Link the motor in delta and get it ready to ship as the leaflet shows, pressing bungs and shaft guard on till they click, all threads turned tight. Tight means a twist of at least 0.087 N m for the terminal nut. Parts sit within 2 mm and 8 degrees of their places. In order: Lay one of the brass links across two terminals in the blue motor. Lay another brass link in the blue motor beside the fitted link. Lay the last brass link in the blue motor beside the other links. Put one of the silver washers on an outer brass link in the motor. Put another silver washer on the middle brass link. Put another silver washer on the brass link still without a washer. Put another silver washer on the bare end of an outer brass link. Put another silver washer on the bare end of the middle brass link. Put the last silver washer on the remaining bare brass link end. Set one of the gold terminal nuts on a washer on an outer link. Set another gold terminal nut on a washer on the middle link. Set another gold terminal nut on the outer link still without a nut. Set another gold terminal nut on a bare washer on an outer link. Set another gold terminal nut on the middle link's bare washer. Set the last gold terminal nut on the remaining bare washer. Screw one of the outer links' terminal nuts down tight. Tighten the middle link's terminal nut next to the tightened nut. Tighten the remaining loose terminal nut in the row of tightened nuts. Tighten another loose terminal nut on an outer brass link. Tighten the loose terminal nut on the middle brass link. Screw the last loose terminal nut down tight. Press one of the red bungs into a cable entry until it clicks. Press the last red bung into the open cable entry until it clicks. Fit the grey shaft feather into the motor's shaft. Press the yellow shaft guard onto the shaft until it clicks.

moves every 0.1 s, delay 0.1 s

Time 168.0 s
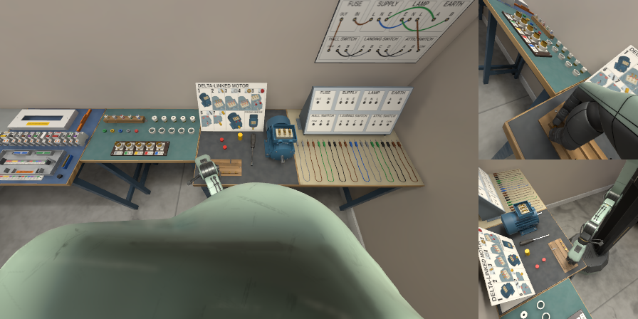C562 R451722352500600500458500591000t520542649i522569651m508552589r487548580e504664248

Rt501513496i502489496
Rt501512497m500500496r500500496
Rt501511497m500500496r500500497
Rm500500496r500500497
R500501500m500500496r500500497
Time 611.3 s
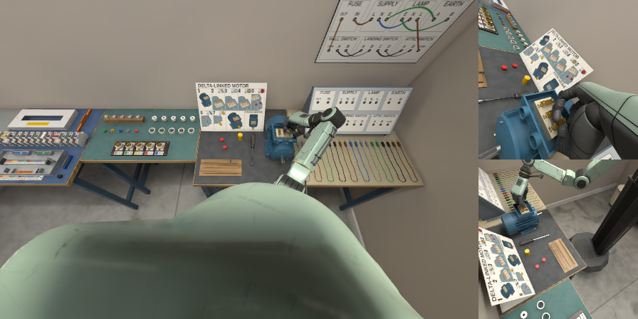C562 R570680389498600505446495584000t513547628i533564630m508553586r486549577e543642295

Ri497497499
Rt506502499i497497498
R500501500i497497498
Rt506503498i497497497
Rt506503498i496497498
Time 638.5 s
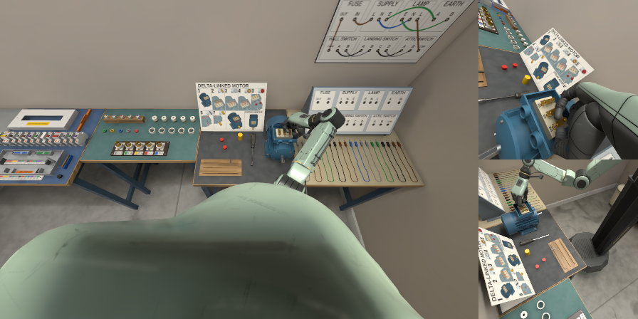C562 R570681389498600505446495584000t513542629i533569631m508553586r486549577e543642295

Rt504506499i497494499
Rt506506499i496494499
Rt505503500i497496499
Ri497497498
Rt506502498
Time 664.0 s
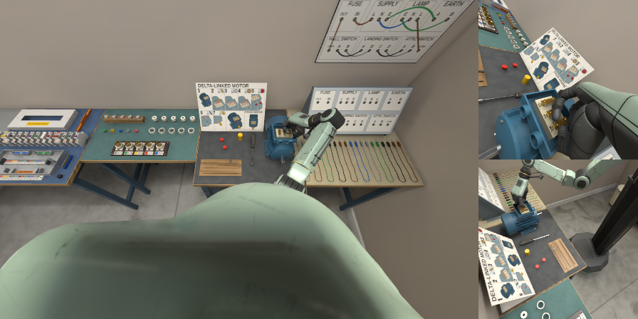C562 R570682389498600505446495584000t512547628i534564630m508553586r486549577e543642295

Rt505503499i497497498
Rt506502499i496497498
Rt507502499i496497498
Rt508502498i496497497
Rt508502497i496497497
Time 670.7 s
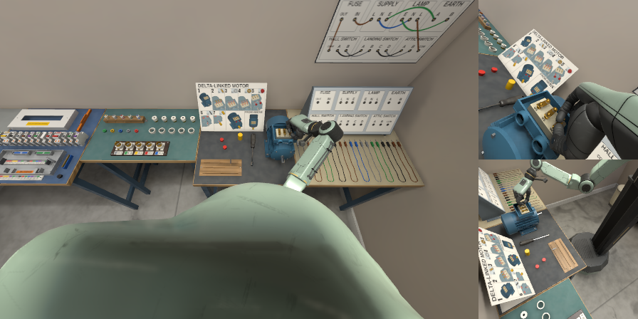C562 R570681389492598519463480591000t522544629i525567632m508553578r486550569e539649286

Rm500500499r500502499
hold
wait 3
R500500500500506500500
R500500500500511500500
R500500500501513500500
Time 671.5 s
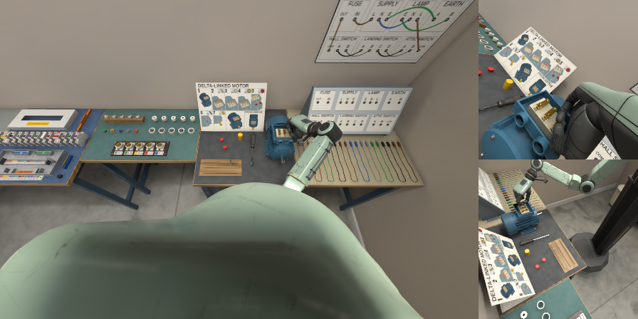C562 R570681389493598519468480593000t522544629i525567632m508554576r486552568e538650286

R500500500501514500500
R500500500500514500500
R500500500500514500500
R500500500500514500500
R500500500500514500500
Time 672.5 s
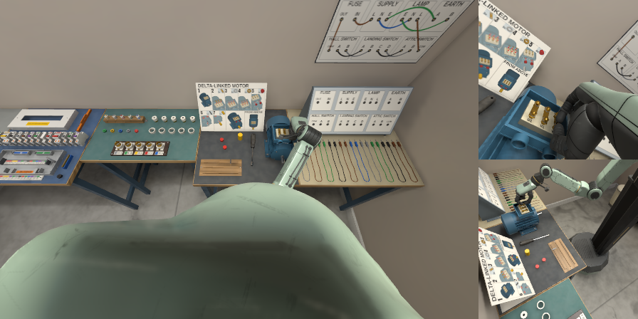C562 R571681388504598520519479596000t521544629i525567632m508554576r486552568e526657277

R500500500500514499500
R500500500500514500500
R500500500500514500500
R501500500500514500500t507525484
R501500500500514500500
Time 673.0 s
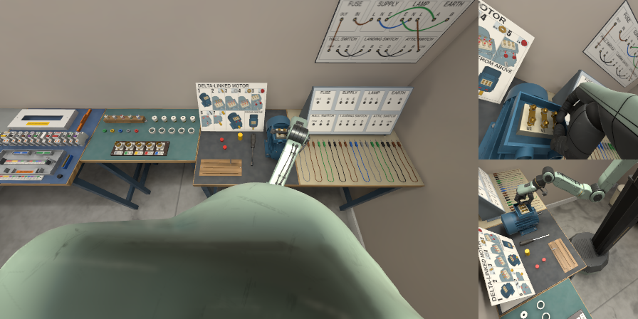C562 R571681388509598519543479588000t520544629i525568632m508554576r486552568e521658275

R500500500500514500500
R500500500500513500500
R500500501500508500500
hold
hold
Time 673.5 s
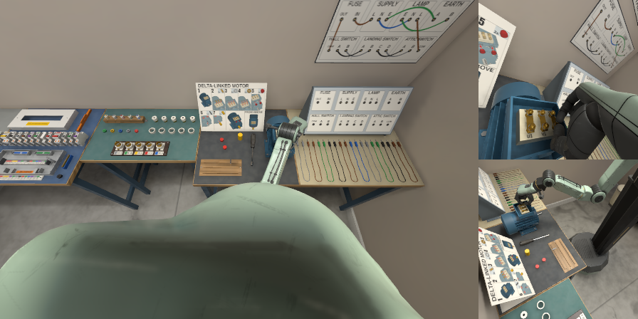C562 R571681388512598517560479577000t520544629i525567632m508554576r486552568e519658276

Rt506520489i504481487
Rt502507497i501493496
Rt500499500i500501500
R500501501
Rt500499500i500502500
Rt500499500i500502500
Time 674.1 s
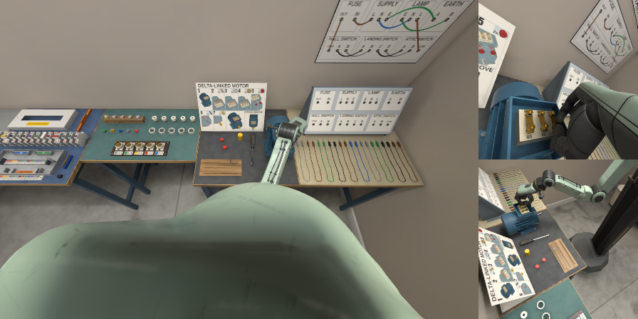C562 R571681388513598517560479577000t520543629i525568632m508554576r486552568e518658276

Rt500497500i500504500
Rt501494500i500505500m500499504r500498503
Rt501496499i499504499m500498508r500497507
Rt501499500i499501499m500498509r500497508
Rt501502500m500500507r500498507
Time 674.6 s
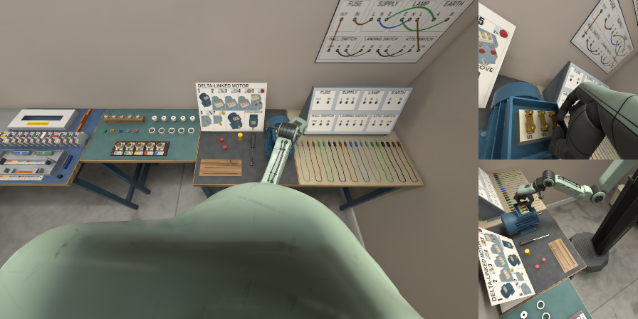C562 R571681388512598517560479577005t521538629i524573632m508552580r487550571e518658276

Rm499501506r500499505
Rm500500503
Rm500500503r500500502
hold
R500499500m500501501
R500495500
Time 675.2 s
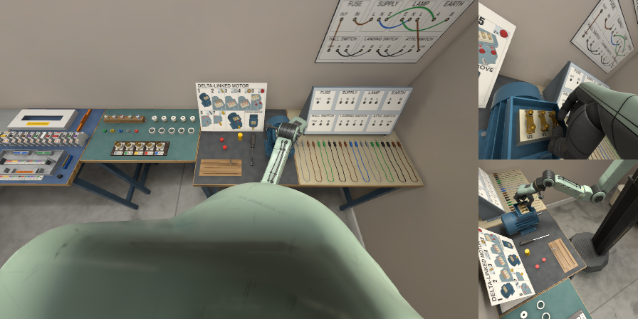C562 R571681388512598517560479577003t522540629i524573631m508552589r487548579e518658276

R500489500
R500483500
R500480500
R500483500
R500488500
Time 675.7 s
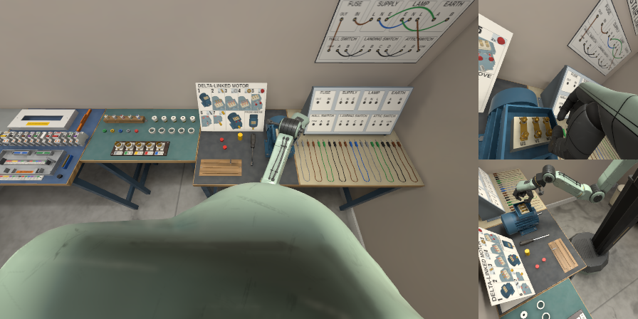C562 R571674388513598517560479577003t522540629i524573631m508552589r487548579e519657278

R500494500
hold
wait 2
Rt501499501i500501502
Rt501492509i498512512
Rt500476519i496531519
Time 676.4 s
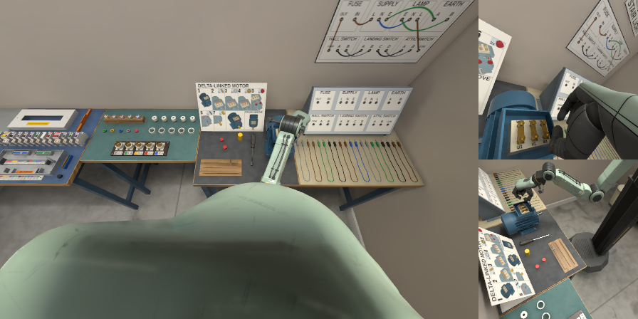C562 R571672388512598517560479578005t522539630i524574633m508553589r487548579e520657279

Rt501460518i496543514
Rt499460510i498536504
Rt497471501i500518499
Rt497485497i501508498
Rt498494498
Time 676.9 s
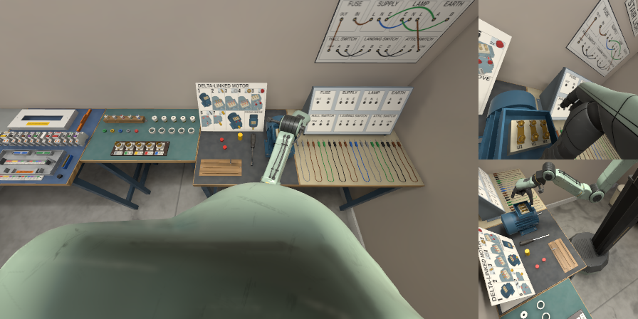C562 R571672388512598517560479577079t521490648i519623649m508553589r487548579e520657279

hold
hold
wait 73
R495498500500501500500t499509501i499497500
R489496500t499512501i499494500
R485495501500502501500t500514501i500492500
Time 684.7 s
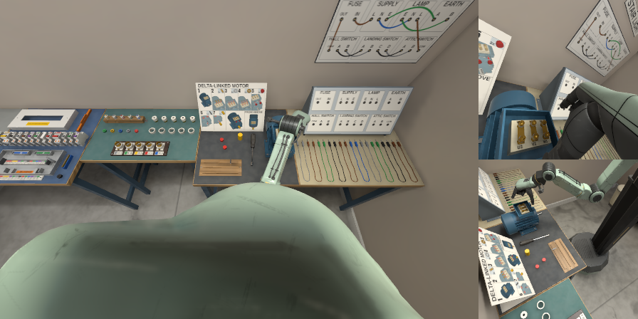C562 R570671388512598517560479577078t520489648i520620650m508553590r487548579e519657279

R484495501499503502500t500511501i500495499
R478495502499503502500t500511500i500497498
R473494502500504502500t500511500i500496499
R468497502500505502500t500511500i500493500
R467501502499505503500t500511500i500490500
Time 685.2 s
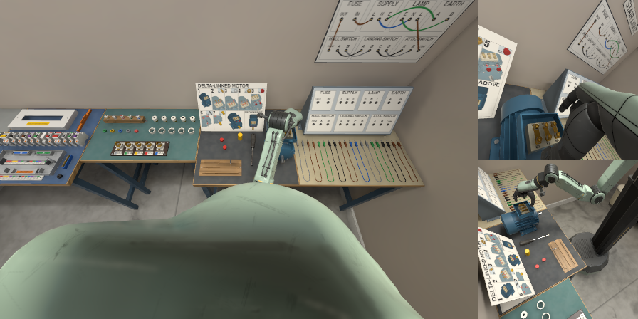C562 R559668389511598516565481574053t519509649i519609650m508553590r487548579e516657281

R466506503499504503500t500510500i500489500
R467510503499504503500t500509500i500489500
R467515502499505503500t500509500i500490500
R467517502500505503500t500508500i500489500
R466518502500505503500t500502500i500494500
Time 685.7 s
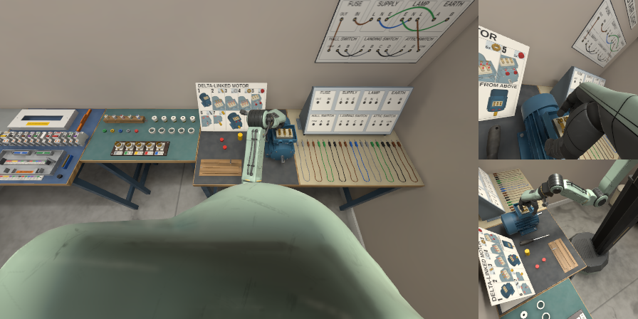C562 R540673390507599514572486567030t519524649i520592650m508553590r487548579e509657281

R466520502499505503500t500502500i500494500
R466521503499505502500t501508498i501490498m500500499r500500499
R466523503500505502500t501500500i500498500m499500500r500500501
R465524502500505503500t500499500
R465525502499505504500m500500501r500500501
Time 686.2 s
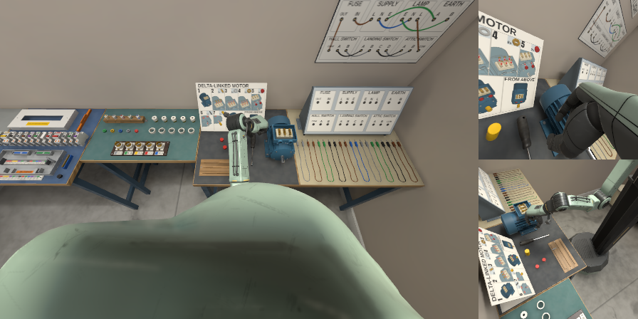C562 R521684391504599513580489560016t520531648i520580649m508552589r487548579e503657281

R465525503499505503500
R464526502500505503500
R464526502500505503500
R463526502500505503500
R463527502499505504500
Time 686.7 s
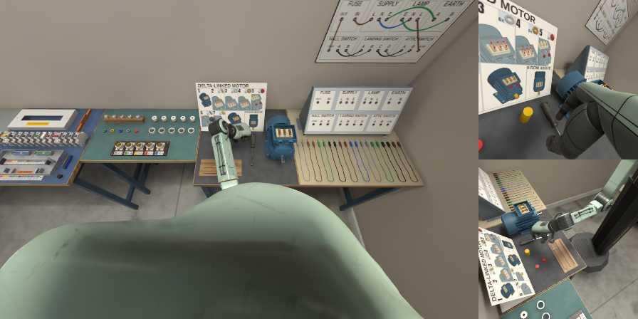C562 R501698392500599512586494551021t520528648i520584650m508552590r487548580e497656283

R463527502499505504500
R465525503500505503500
R469524502500504502500
R481519502500502502500
R492515501500501502500
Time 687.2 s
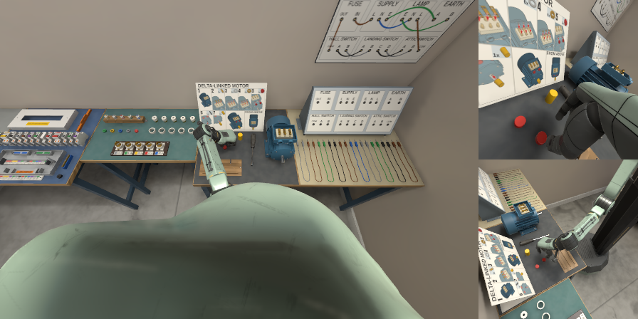C562 R482713393496599511590499543021t520528648i520584650m508552590r487548580e488652290

R498508500
R500502500
R500500500500500500500
hold
R500501500
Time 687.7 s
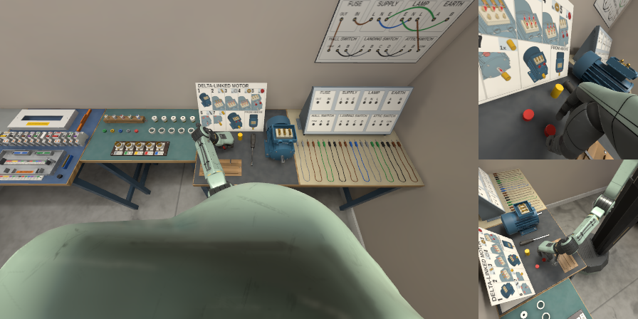C562 R479717394495599511591500542021t520528648i520584650m508552590r487548580e487651291

R500506501
R500512501
R499514501
R499512501
hold
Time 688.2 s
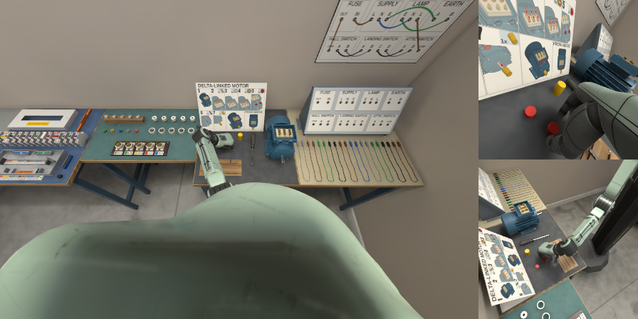C562 R479722394495599511591500542021t520528648i520584650m508552590r487548580e487650292

R500501500
hold
hold
Rt500504500i500496500
Rt500505500i501494500
Rt500505500i501494500
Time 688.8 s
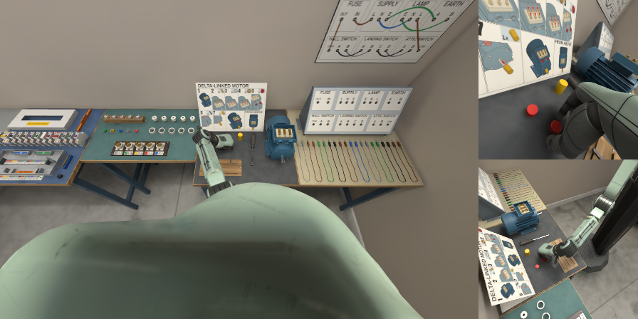C562 R479723394495599511591500542018t520530649i520582650m508552590r487548580e487650293

Rt500504500i501494500
Rt500504500i500494500
Ri500494500
Rt500499500i500498499
Rt501515495i503483494m500500498r500501498
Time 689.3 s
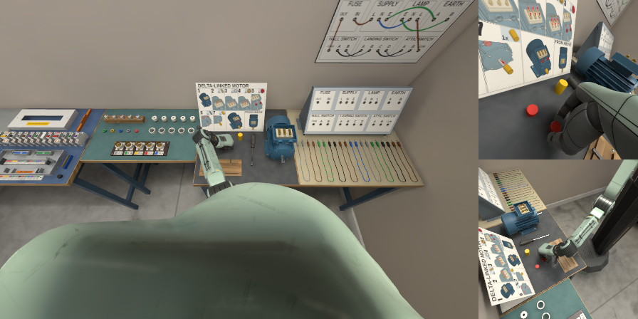C562 R479723394495599511591500542010t520534649i521575651m508552590r487548580e487650293

Rt503532488i506469486m500499496r500500496
Rt505544480i508460479
Rt506542481m500500496r500500496
Ri508460479m500500496r500500497
Rm500500496r500500497
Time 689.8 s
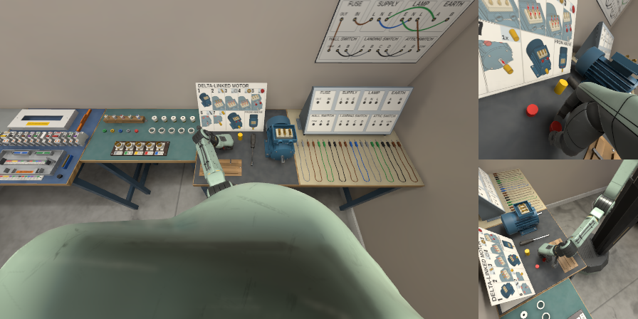C562 R479723394495599511591500542006t518537648i521573650m508552585r487548575e487650293

Rm500500496r500501497
hold
R500496500m500500496r500501497
R500488500
R502481498499498498500m500500497r500501497
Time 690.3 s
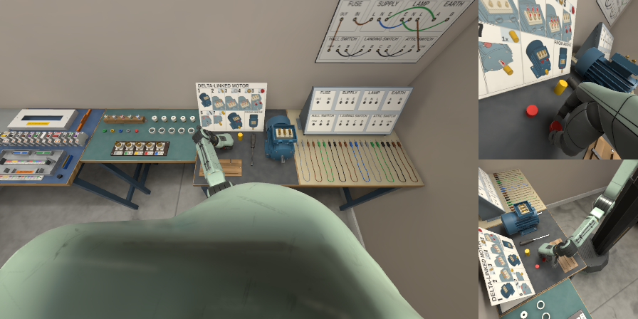C562 R479722394495599511591500542006t518537648i522573650m508552579r486550571e487650293

R504476495497496494500
R506477492494493490500m500501498r500501498
R508481490493491487500
R509484488493490486500
R508485487493490486500
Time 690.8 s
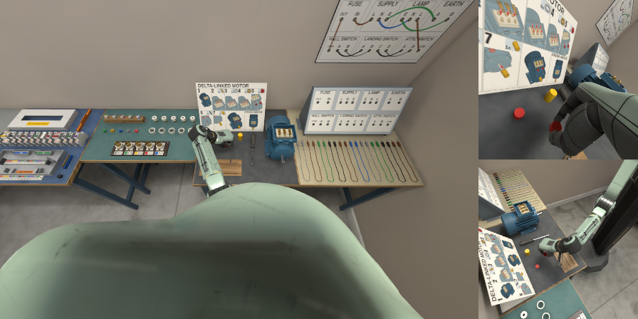C562 R483710390510599503584490553007t518537648i522573650m508553576r486551568e487651290

R508484488492491486500
R509485488492491486500
R509486488492490486500t508541482m500501500r500501499
R509487488492490486500
R508486489492491486500
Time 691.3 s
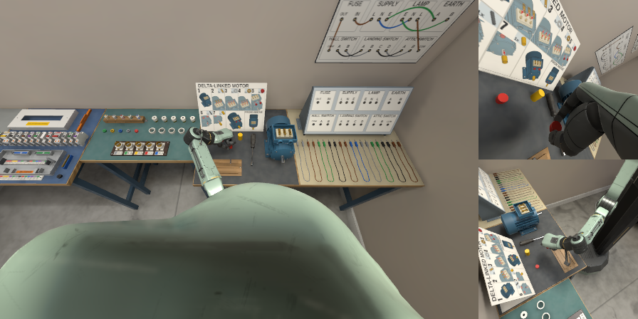C562 R489702383537593493568478570007t519537648i522573650m508554576r486551567e487654285

R509488489491492486500
R509489489490492486500
R508489490490492486500
R508489491490492486500
R509490491490493486500
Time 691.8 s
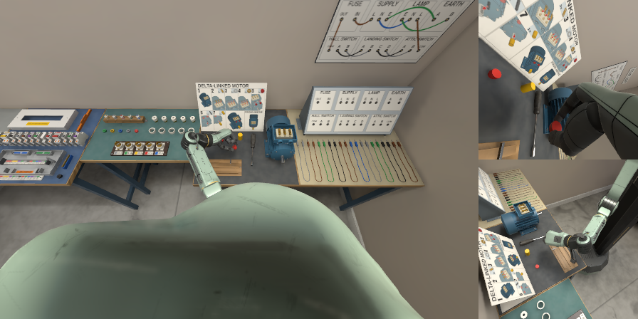C562 R494694377561578486549476584007t519537648i522573650m508554576r486552567e487655281

R509492491490493486500
R509492491489494486500
R509493492489494486500
R509494493489494486500
R509494492489495486500t509541481
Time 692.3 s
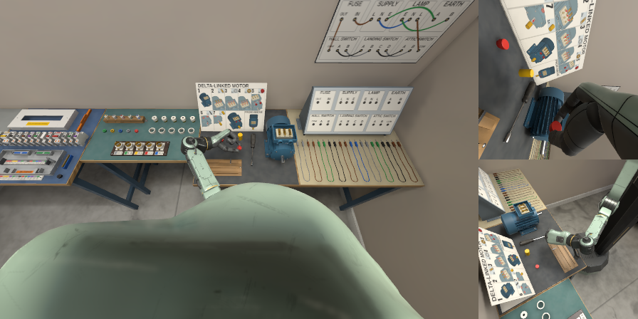C562 R500689372581555482532484593007t519537648i522573650m508554576r486552567e487657278

R509494493488495487500
R509495493488495487500
R509495493488496486500
R509495494488496486500
R509496494488496487500
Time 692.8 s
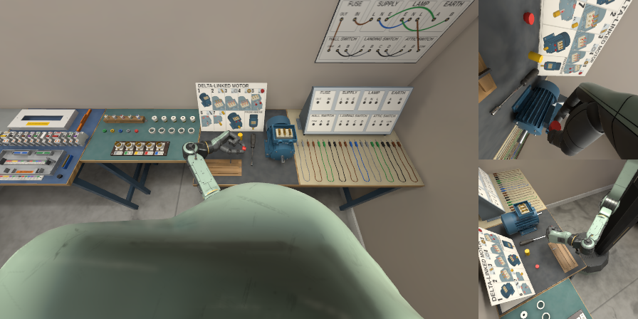C562 R506684368594528480521499598007t521537648i522573650m508554576r486552567e488658275

R509497494488496487500
R510497494487496487500
R510497494487497487500
R510497494488497486500
R510498495487497486500
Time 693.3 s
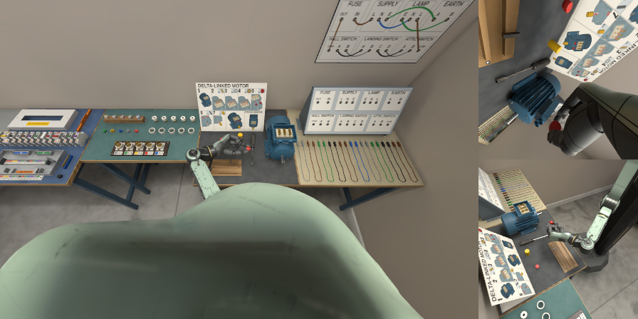C562 R511681365599499484516518597007t521537648i522573650m508554576r486552567e491659271

R510498495487498487500
R510498495487498487500
R510499495487498487500
R510499495487499487500
R510499495487499487500
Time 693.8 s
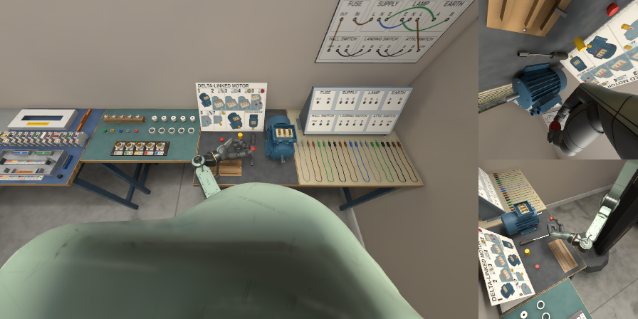C562 R517679362595470492519537591007t521537648i522573650m508554576r486552567e493661268

R510499495487499487500t505541481
R510499496487499487500
R511499496487499487500
R511500496487499487500
R511500496487500487500
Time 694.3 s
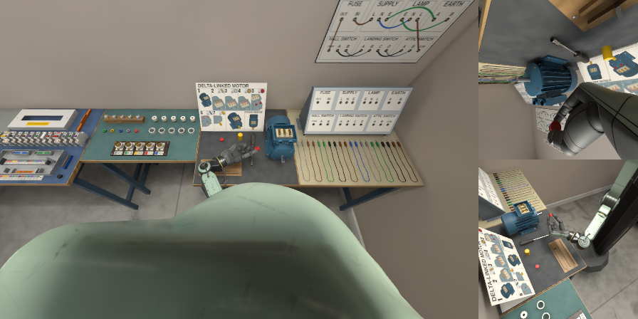C562 R522677360585447504529553580007t521537648i522573650m508554576r486552567e497662263

R510500496487500487500
R511500496487500487500
R511500496487500487500
R511500497487500487500
R511501497486501487500
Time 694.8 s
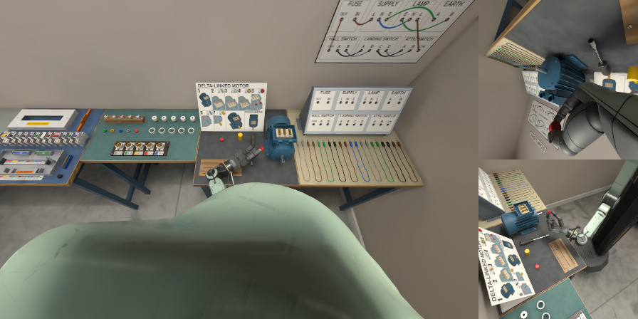C562 R527677359569430520544562565007t521537648i522573650m508554576r486552567e500663259

R510501497486501487500
R511501497487501487500
R511500497487501487500
R511500498487501488500
R511501498487502487500
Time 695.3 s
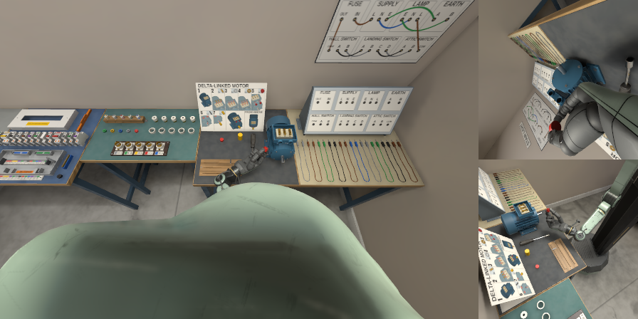C562 R533676359551423538561563547007t521537648i522573650m508554576r486552567e503664253

R510501498487502487500
R510502498487501487500
R511501498487501487500
R511501499487502487500
R511502499487502487500
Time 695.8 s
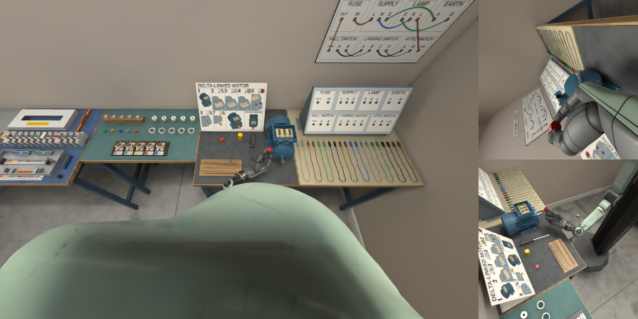C562 R538677359532424556578555530007t521537648i522573650m508554576r486552567e505664248

R511503499487502487500
R510502500487502487500
R508501500490501490500
hold
hold
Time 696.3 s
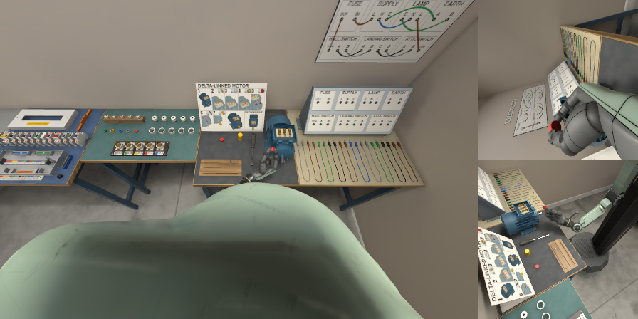C562 R542678359518432571589542518007t521537648i522573650m508554576r486552567e506664243

hold
hold
R505501500495501494500
R509502500489502488500
R511503501487502487500
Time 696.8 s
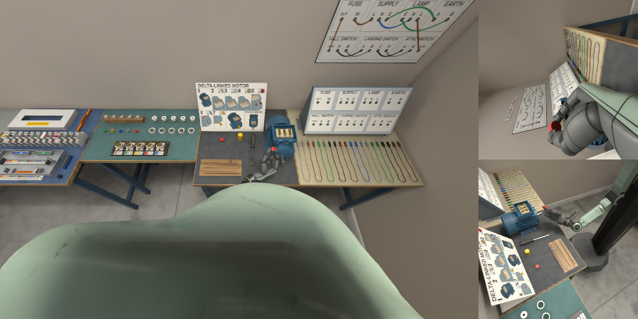C562 R543679359515435574592537514007t521537648i522573650m508554576r486552567e506664242

R510503501487502487500
R510504501487503486500
R510504502487503486500
R510503502488502487500
R509503502488502487500
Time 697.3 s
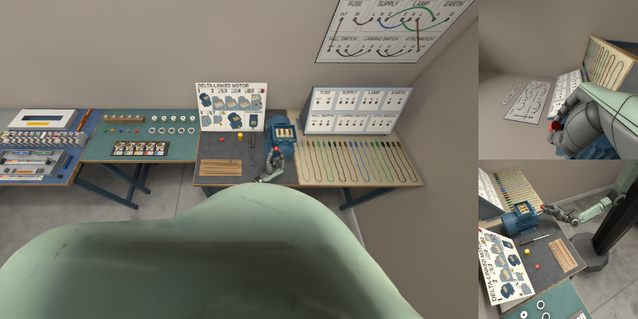C562 R548681361503453588599514504007t521537648i522573650m508554576r486552567e505664240

R509503502488502487500
R510503503488502487500
R510503503487503486500
R509504503487503486500
R508504503489502488500
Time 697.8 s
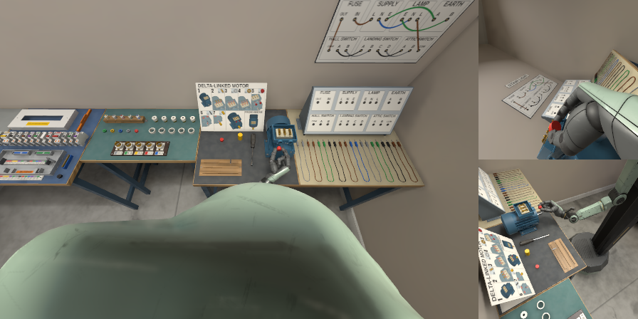C562 R553684363498475597599488499007t521537648i522573650m508554576r486552567e504664238

R507502505490502490500
R505501509493502493500
R502500512497501496500
R500501509
R500500503
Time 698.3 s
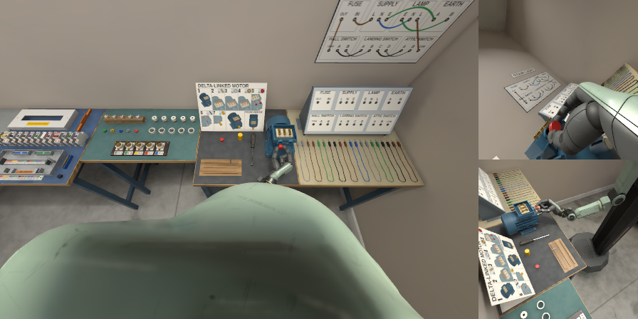C562 R556686367498488599597474499007t521537648i522573650m508554576r486552567e504664240

hold
hold
hold
hold
R501500504500502500500
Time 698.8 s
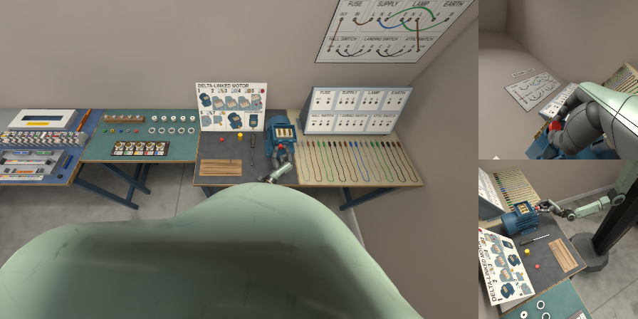C562 R556686368498488599597474499007t521537648i522573650m508554576r486552567e504664241

R501500508500504500500
R500500511
R499500511
R500500510
R500500509
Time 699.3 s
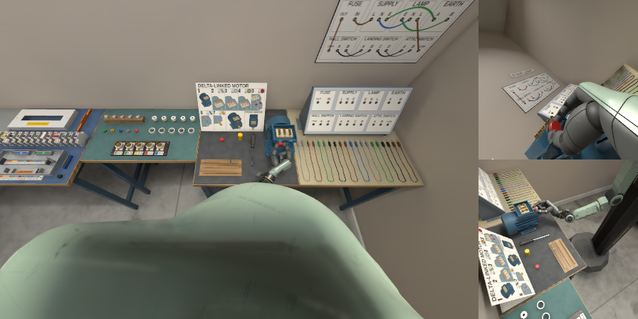C562 R556686372501488599596474496007t521537648i522573650m508554576r486552567e506664245

R501499511
R501500513
R501500514t504541482
R501500514
R501499515
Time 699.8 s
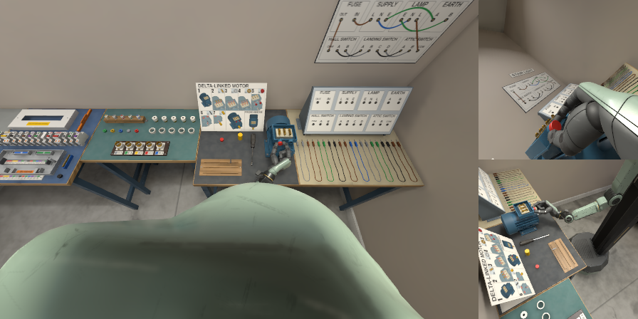C561 R556686374501488599596474496007t521537648i522573650m508554576r486552567e507664248

R501500518
hold
hold
R501500512
R501500507
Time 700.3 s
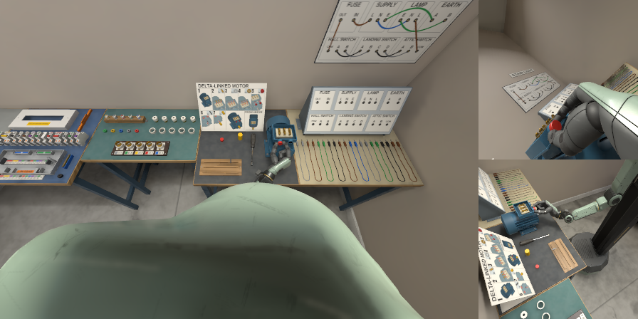C561 R556686375501488599597474496007t521537648i522573650m508554576r486552567e507664250

R501500502
R501500498
hold
hold
R500500499t503531488i506468486
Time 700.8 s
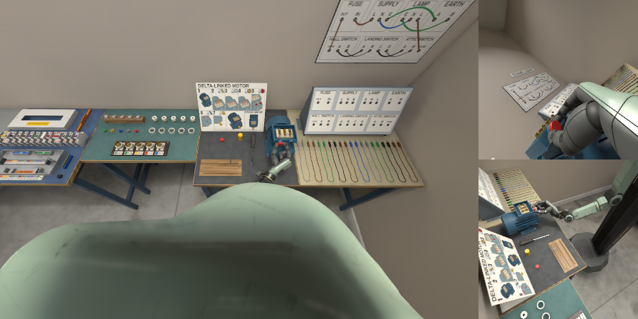C562 R556686373501488599596474496007t521537648i522573650m508554576r486552567e506664246

Rt501511497i502489497
Rt501500500i501500500
Rt501499500i501500500
Ri500500499
Rt500500499i500500499
